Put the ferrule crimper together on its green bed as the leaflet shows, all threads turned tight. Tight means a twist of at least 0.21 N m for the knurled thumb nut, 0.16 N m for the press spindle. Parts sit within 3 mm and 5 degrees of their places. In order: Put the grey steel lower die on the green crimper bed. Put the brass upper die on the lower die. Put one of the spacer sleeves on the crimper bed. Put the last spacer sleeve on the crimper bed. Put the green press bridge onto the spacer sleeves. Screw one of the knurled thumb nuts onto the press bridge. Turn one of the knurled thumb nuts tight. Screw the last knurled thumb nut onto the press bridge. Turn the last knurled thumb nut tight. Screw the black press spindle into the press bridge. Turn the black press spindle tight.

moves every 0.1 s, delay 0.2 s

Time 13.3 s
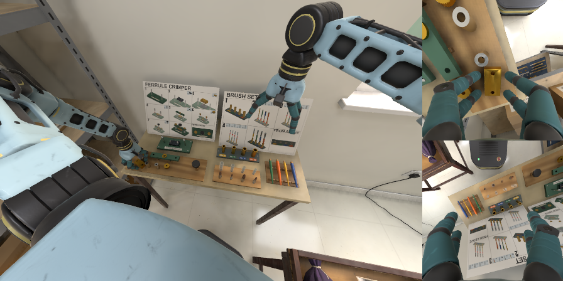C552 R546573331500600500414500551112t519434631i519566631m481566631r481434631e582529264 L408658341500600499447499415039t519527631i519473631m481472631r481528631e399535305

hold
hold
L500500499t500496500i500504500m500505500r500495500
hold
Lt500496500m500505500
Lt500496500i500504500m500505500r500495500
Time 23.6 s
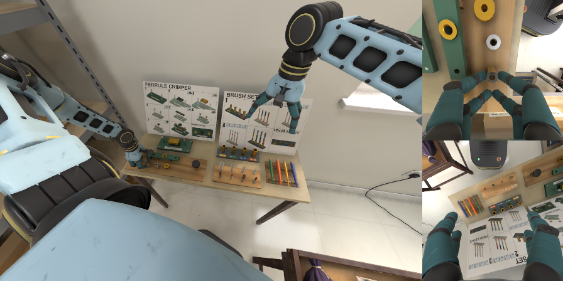C552 R546573331500600500414500551112t519434631i519566631m481566631r481434631e582529264 L415655338500600500484500401016t519516631i519484632m481492631r481506632e403530309

L501498499t500495498i500508497m500505497r500495497
L501494499i500507498
L501487498r500496498
L501475499t500496499
L501460502
L505450511e506467484
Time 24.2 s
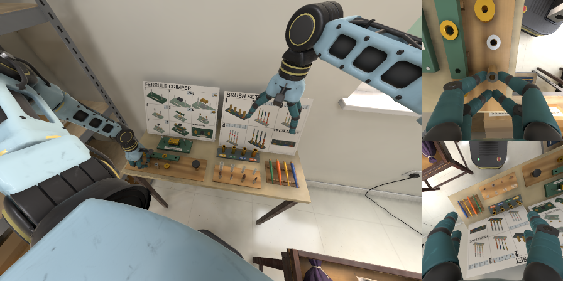C552 R546573331500600500414500551112t519434631i519566631m481566631r481434631e582529264 L415654338500600500484500401014t519514631i519485631m481493631r481506631e403529308

L510445527
L516451544
L521464561
L525479571e499531521
L527491574t500495499i500508498m500505498r500495498e503544531
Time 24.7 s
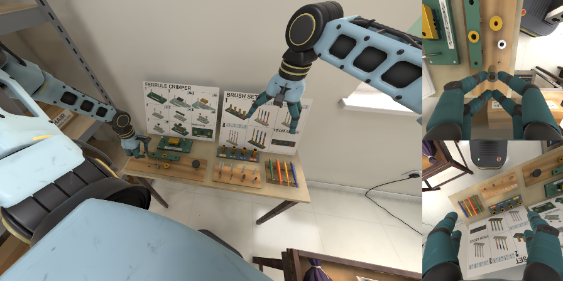C552 R546573331500600500414500551112t519434631i519566631m481566631r481434631e582529265 L417637345500600500484500401014t519515631i519485631m481493631r481506631e405518304

L524500567e508546533
L519508552
L511511534i500508497
L506509517
hold
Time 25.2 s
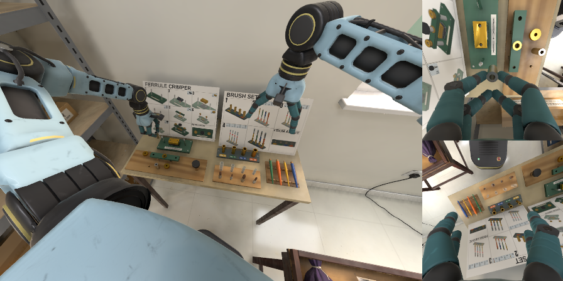C552 R546573331500600500414500551112t519434631i519566631m481566631r481434631e582529264 L426633371500600499484499401013t519514631i519485632m481493631r481506631e407532313

hold
Lt500496498i500507497m500504498r500496498
hold
hold
L500500498i500507498
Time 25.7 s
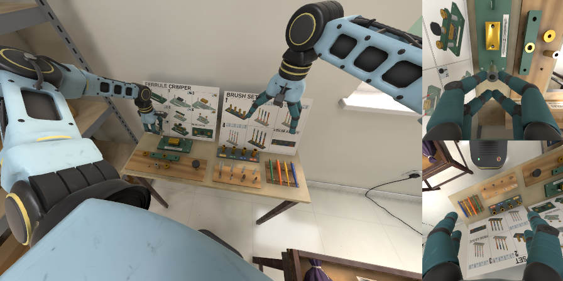C552 R546573331500600500414500551112t519434631i519566631m481566631r481434631e582529264 L428636376500600500484500401013t519514631i519485631m481493630r481506631e408536316

L499501498
L499505498
L499510498
L500516498
L500521498
L501524499
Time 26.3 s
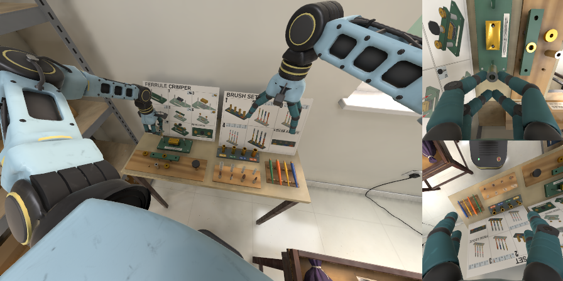C552 R546573331500600500414500551112t519434631i519566631m481566631r481434631e582529264 L427637376500600500484500401013t519514631i519485632m481493630r481506631e409537316

L500526498
L500527498
L500525498
L500521498
L501515498m500505498r500495498
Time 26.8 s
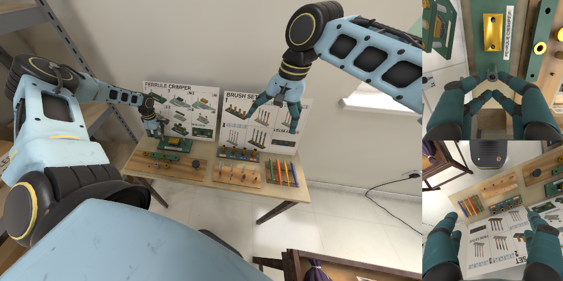C552 R546573331500600500414500551112t519434631i519566631m481566631r481434631e582529264 L427647376500600500484500401013t519515631i519485632m481493630r481506631e412541320

hold
Lm500504499r500496499
hold
hold
hold
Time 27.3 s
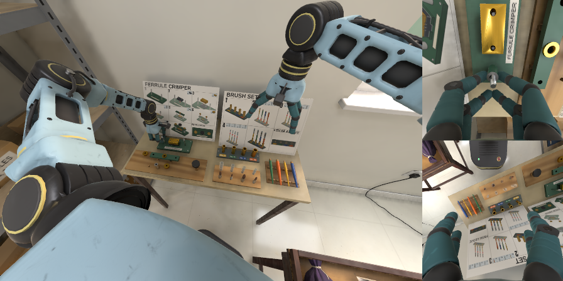C552 R546573331500600500414500551112t519434631i519566631m481566631r481434631e582529264 L427653376500600500484500401013t519515631i519485632m481493630r481506631e414544322

L500499499t500498499i500503499m500502499r500498499
Lt500499500i500499500m500500499r500500499
Lt500502500i500498500m500498500r500502500
Lt500504500i500496500m500496500r500504500
Lt500510499i500491499m500487500r500515500
Lt500509500i500493500m500487500
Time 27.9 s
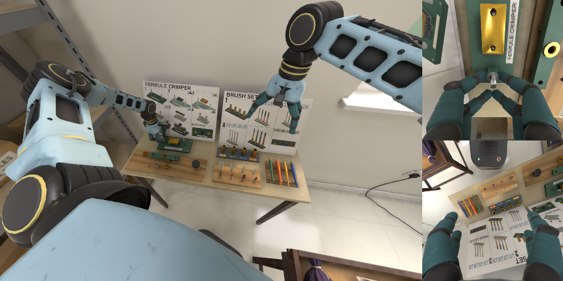C552 R546573331500600500414500551112t519434631i519566631m481566631r481434631e582529264 L427653376500600500484500401015t519515631i519484632m481492631r481506631e414544322

Lt500503500i500496500r500512500
hold
Li500501500
hold
L500495498
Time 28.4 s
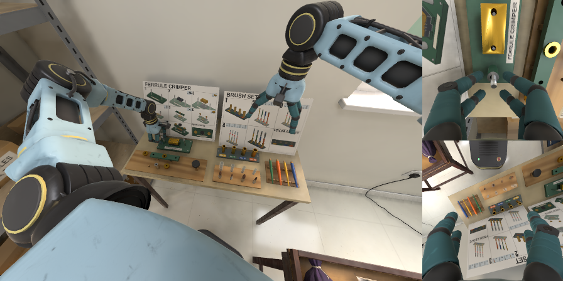C552 R546573331500600500414500551112t519434631i519566631m481566631r481434631e582529264 L427653376500600500484500401030t519523631i519477632m481479631r481521631e414544322

L500488498
L500476498
L500462497
L501456492500506500500e483480483
L502460484500518500500
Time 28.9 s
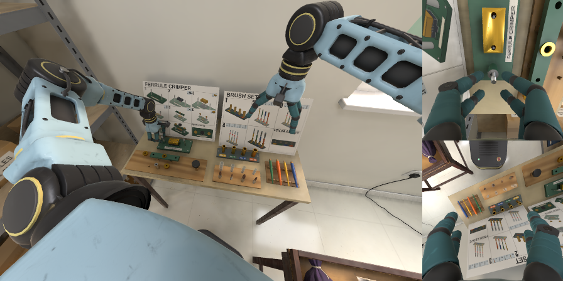C552 R546573331500600500414500551112t519434631i519566631m481566631r481434631e582529264 L427649376500600500484500401028t519522631i519478631m481478631r481522631e412543321

L504474471499534501500
L506492457499552501500e480490478
L508510446499565501500e485491482
L509524440499574501500e491493488
L510526437499576500500e496491492
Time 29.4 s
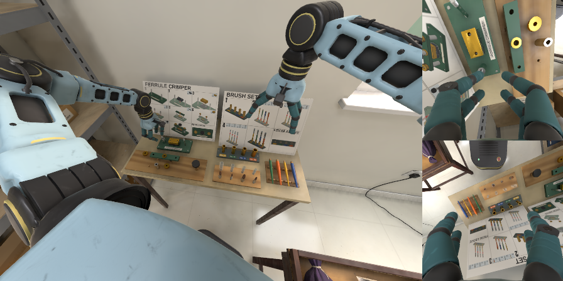C552 R546573331500600500414500551112t519434631i519566631m481566631r481434631e582529264 L428638370500600501458501409028t519522631i519478631m481478631r481522631e404537313

L510519438499576500500e500485494
L509510445499567500500e502483495
L506503456499554500500e504483497
L504500469499536500500
L503499482499520500500
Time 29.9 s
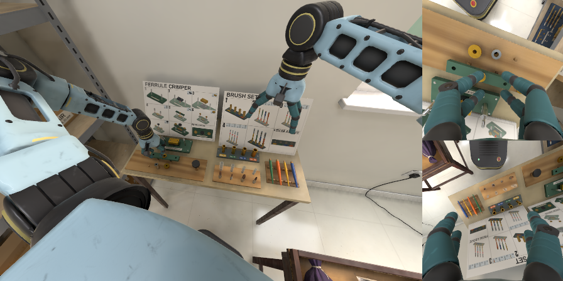C552 R546573331500600500414500551112t519434631i519566631m481566631r481434631e582529264 L432646346500600501400500491028t519522631i519478631m481478631r481522631e403531309

hold
hold
hold
hold
L500503498
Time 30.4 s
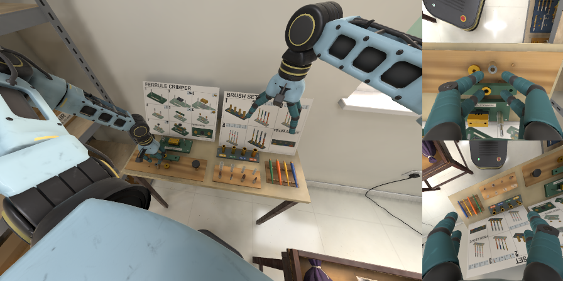C552 R546573331500600500414500551112t519434631i519566631m481566631r481434631e582529264 L433647340500600500401500515028t519522631i519478631m481478631r481522631e404528309

L500507498
L500512498
L500516499
L500517499
L501516499
L500513498
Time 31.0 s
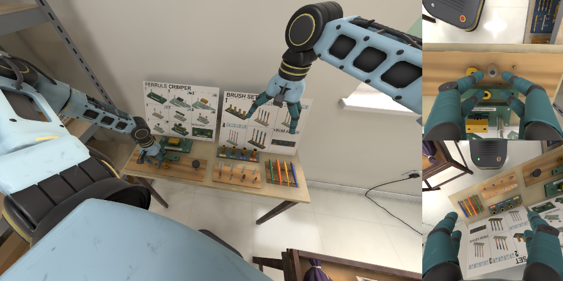C552 R546573331500600500414500551112t519434631i519566631m481566631r481434631e582529264 L433651340500600500401500515028t519522631i519478631m481478631r481522631e403531309

L501509498
L500505498
hold
hold
hold
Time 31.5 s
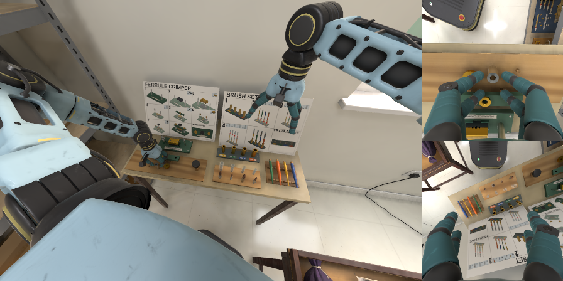C552 R546573331500600500414500551112t519434631i519566631m481566631r481434631e582529264 L433655340500600500401500515028t519522631i519478631m481478631r481522631e401537310

Lt500495500i500506500m500504500r500495500
hold
Lt500495500i500506500m500504500r500495500
Lt500495500i500506499m500504500r500495500
Lt500495500i500506500m500504500r500495500
Lt500495500i500503500m500504500r500495500
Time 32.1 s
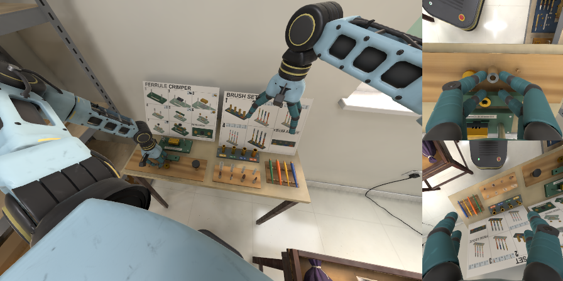C552 R546573331500600500414500551112t519434631i519566631m481566631r481434631e582529264 L433655340500600500401500515018t519517631i519483631m481482631r481518631e401537310

Lt500501500i500501500m500504500r500495500
Lm500504500r500495500
Li500501499m500504500r500495500
Lm500504500r500495500
Lm500504500r500495500
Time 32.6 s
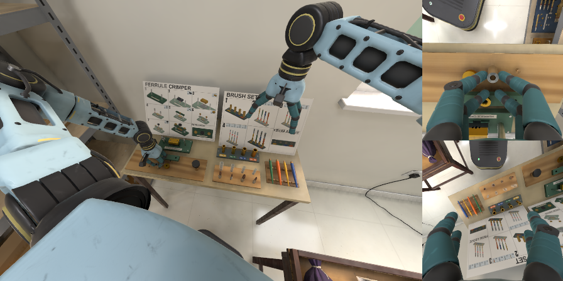C552 R546573331500600500414500551112t519434631i519566631m481566631r481434631e582529264 L433655340500600500401500515016t519517632i519484632m481487631r481511631e401537310

Lm500504501r500495500
Lm500504501
Lt500496499i500506498m500503499r500496498
Lt500495498i500507497m500504497r500495497
Lt500494499i500508498m500505497r500494497
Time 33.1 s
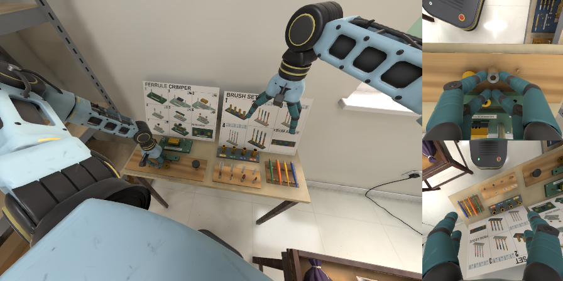C552 R546573331500600500414500551112t519434631i519566631m481566631r481434631e582529264 L433655340500600500401500515017t519517631i519484631m481492632r481506632e401537310

L500498499t500495499
L500492499
L501483499
L501468499
L502456499500502500500
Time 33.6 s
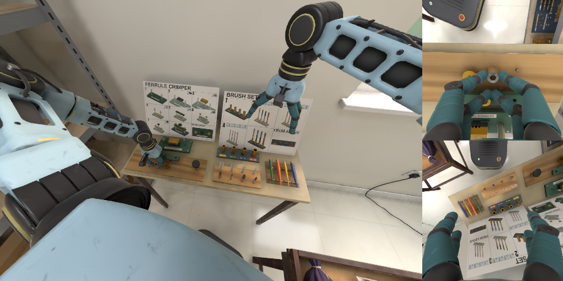C552 R546573331500600500414500551112t519434631i519566631m481566631r481434631e582529264 L433654340500600500401500515014t519515631i519485632m481492631r481505631e401537309

L509449506500508500500
L518450514500516500500
L533462528499528500500e502500502
L545475539499539500500e501525515
L554487548499547500500e509539529
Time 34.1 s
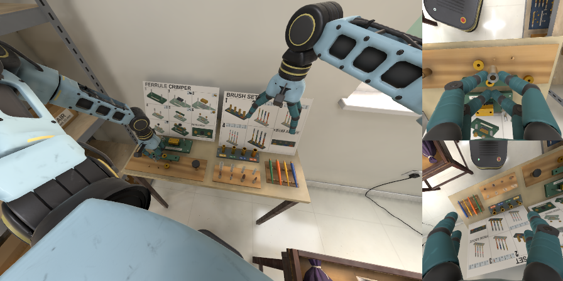C552 R546573331500600500414500551112t519434631i519566631m481566631r481434631e582529265 L436638343500600501403499524014t519515631i519485632m481492631r481505631e405524307

L557493553500550500500e526533539
L558497553500551499500e543520543
L558501549500549499500
L551504539500541498500
L540507528501531498500
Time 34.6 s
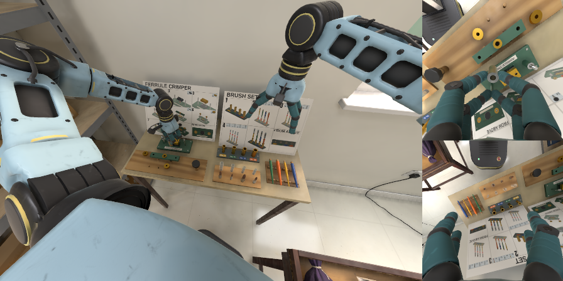C552 R546573331500600500414500551112t519434631i519566631m481566631r481434631e582529264 L455633362498600499434499575014t519515631i519485632m481492631r481505631e411532316

L525506516501519498500
hold
L505501502
hold
hold
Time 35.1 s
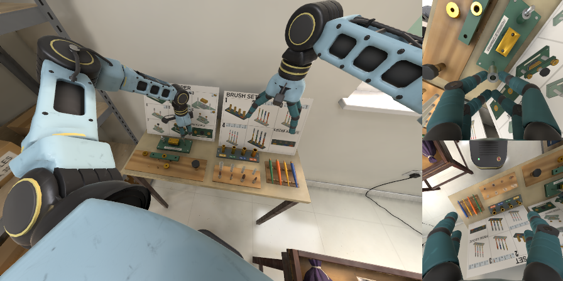C552 R545573331500600500414500551112t519434631i519566631m481566631r481434631e582529264 L467636372499600499463500593014t519515631i519485632m481492631r481505631e424535326

hold
L501500499
L501502499
L501505499
L501509499
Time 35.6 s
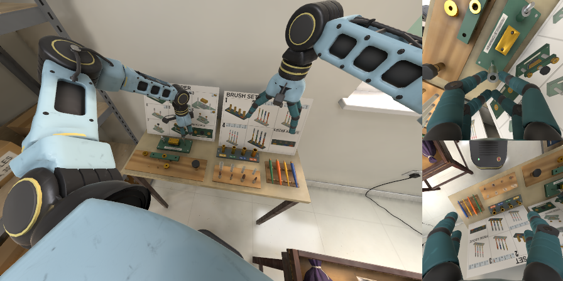C552 R546573331500600500414500551112t519434631i519566631m481566631r481434631e582529264 L467636372500600500464500593014t519515631i519485632m481492631r481505631e425535326

L500515499e511505506
L500521499e516504507
L500525498e518506508
L501527498e521506508
L501527497e530502509
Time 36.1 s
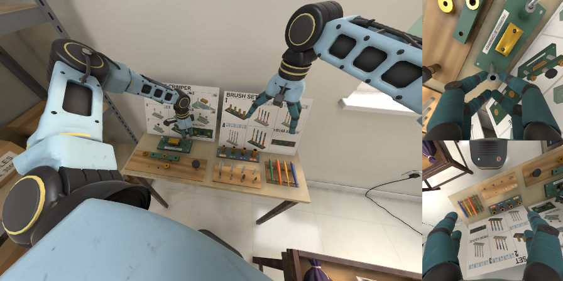C552 R546573331500600500414500551112t519434631i519566631m481566631r481434631e582529264 L468641372500600500464500593014t519515631i519485632m481492631r481505631e427537328

L500525497e544496510
L500520498e549492508
L499513499e547491505
Le533494502
hold
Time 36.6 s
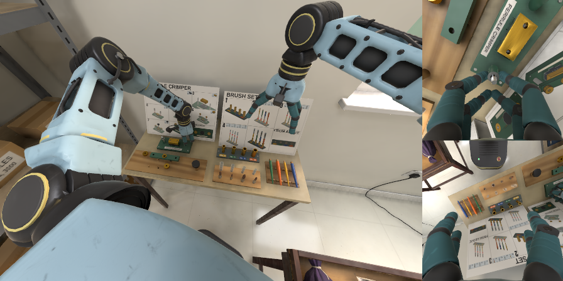C552 R546573331500600500414500551112t519434631i519566631m481566631r481434631e582529264 L468652371500600499464501593013t519516632i519486631m481492631r481505631e440536331

Lm500504498r500496498
hold
hold
hold
hold
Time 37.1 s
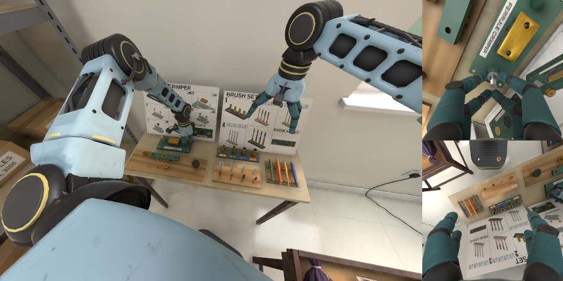C552 R545573331500600500414500550112t519434631i519566631m481566631r481434631e582529264 L467652372500600500464500593013t519516632i519486632m481492631r481505631e448534332

hold
Lt500498499i500503499m500502499r500498499
Lt500499500i500499500m500500501r500500501
Lt500502500i500498500m500498500r500502500
Lt500505500i500496500m500496500r500504500
Lt500511500i500490500m500488500r500516500
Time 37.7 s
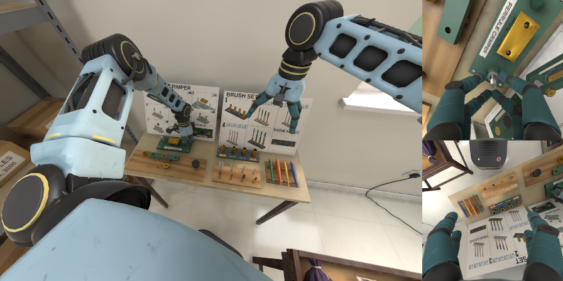C552 R545573331500600500414500551112t519434631i519566631m481566631r481434631e582529264 L467652372500600500464500593014t519516632i519485632m481491631r481505631e448534332

Lt500511499i500489499m500485500r500519500
Lt500506499i500492499m500487500r500517500
hold
Lt500499500m500496500
hold
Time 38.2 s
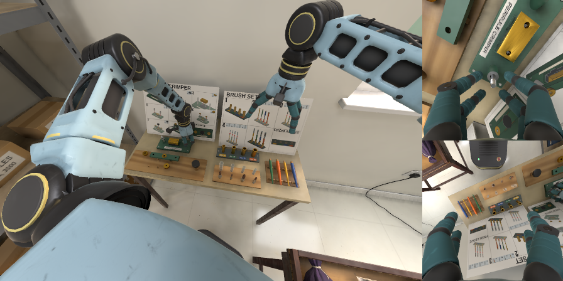C552 R545573331500600500414500551112t519434631i519566631m481566631r481434631e582529264 L467652372500600500464500593036t519527631i519475631m481478631r481521631e448534332

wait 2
L501496499
L500489499
L498478497500494500500e487488496
L494466494500484500500e478478491
L488464490500468500500e471477489
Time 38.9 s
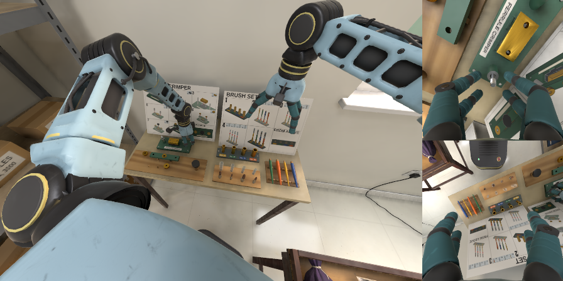C552 R545573331500600500414500551112t519434631i519566631m481566631r481434631e582529264 L467651372500600500464500593036t519526631i519474631m481475631r481526631e448534331

L481471485500452500500e466482488
L476482481500439500500e462490488
L473491479500432500500e460497488
L472497478500429500500e465498488
L472499478500427500500e473497489
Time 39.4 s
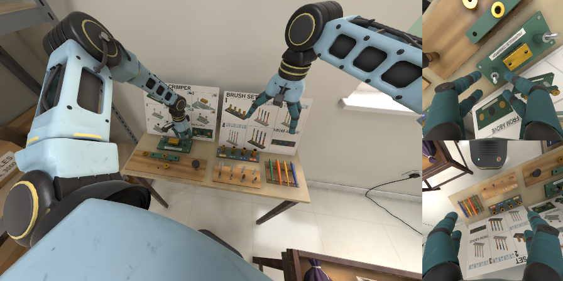C552 R545573331500600500414500551112t519434631i519566631m481566631r481434631e582529264 L462641369500600500429500570036t519526631i519474631m481475631r481526631e437526327

L473504478499426500500e483496492
L473513478499426500500e491499496
L472522477499426500500e497504501
L472527477500426501500e501508504
L472524478500427501500
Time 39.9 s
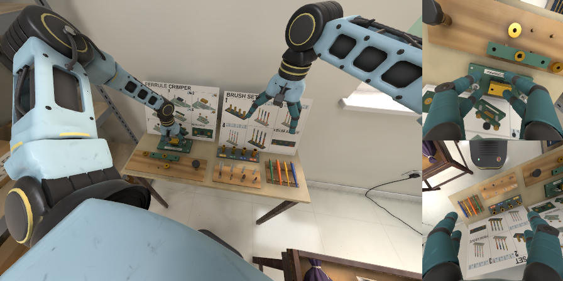C552 R546573331500600500414500551112t519434631i519566631m481566631r481434631e582529264 L452642361501600500402501482036t519526631i519474631m481474631r481526631e427524323

L473515478500430501500
L476507481500438500500
L481501485501451500500e498496497
L487500489500467500500
hold
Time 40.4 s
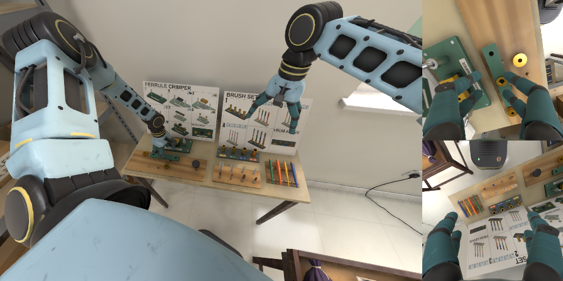C552 R546573331500600500414500551112t519434631i519566631m481566631r481434631e582529264 L442650353500600500456500410036t519526631i519474631m481474631r481526631e428525324

hold
hold
hold
hold
L500502498
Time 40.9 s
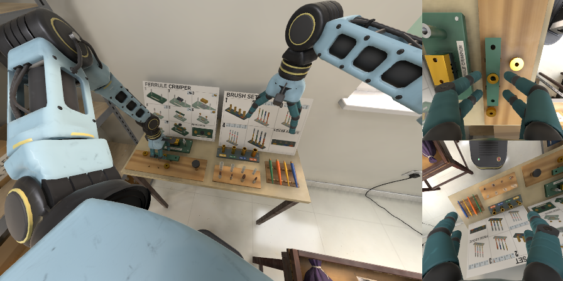C552 R546573331500600500414500551112t519434631i519566631m481566631r481434631e582529264 L438650350500600500484500401036t519526631i519474631m481474631r481526631e426524323

L500506499
L500512499
L500515499
L500517498
L500516499501499500500
L500513498
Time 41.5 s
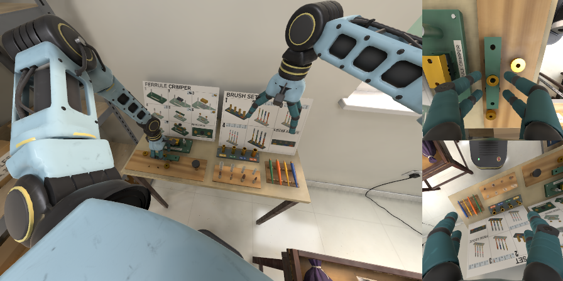C552 R546573331500600500414500551112t519434631i519566631m481566631r481434631e582529264 L438653350500600499484499401036t519526631i519474631m481474631r481526631e427526324

L501508499
L500504499
hold
hold
hold
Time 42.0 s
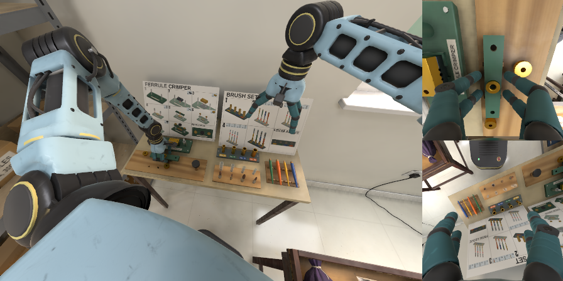C552 R546573331500600500414500551112t519434631i519566631m481566631r481434631e582529264 L438658350500600500484500401036t519526631i519474631m481474631r481526631e428530326

Lt500495500i500505500m500505500r500495500
hold
Lt500495500m500505500
Lt500495500i500504500m500505500r500495500
Lt500501500i500504500m500505500r500495500
L501499499t500501500i500504500m500501500r500499500
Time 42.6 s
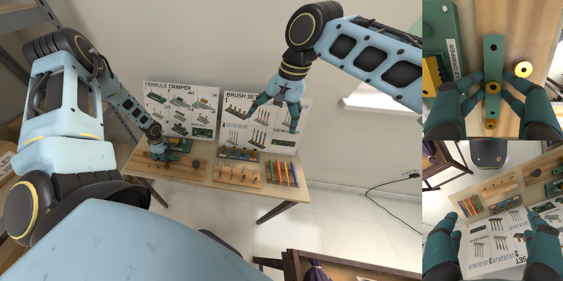C552 R546573331500600500414500551112t519434631i519566631m481566631r481434631e582529264 L438658350500600500484500401028t519522631i519478631m481479631r481522631e428531326

Lt500496499i500503499m500504499r500496499
Lt500490497i500511496m500512496r500488496
Lt500486495i500517493m500519492r500480492
Lt500486495i500519492m500520492r500479492
Lm500520492
hold
L501497499
L501491500
L502483503
L507468514
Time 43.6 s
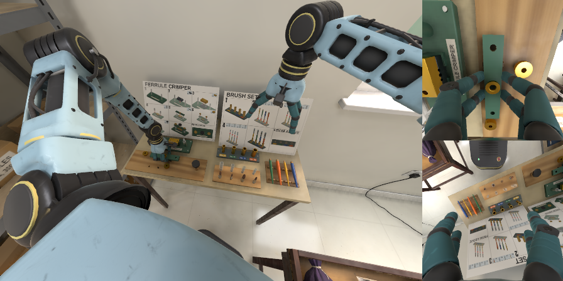C552 R546573331500600500414500551112t519434631i519566631m481566631r481434631e582529264 L438658350500600500484500401022t519520630i519481630m481481631r481520631e428531326

L513456528
L521449544e495486492
L525453554e502496499
L524469550
L519487539
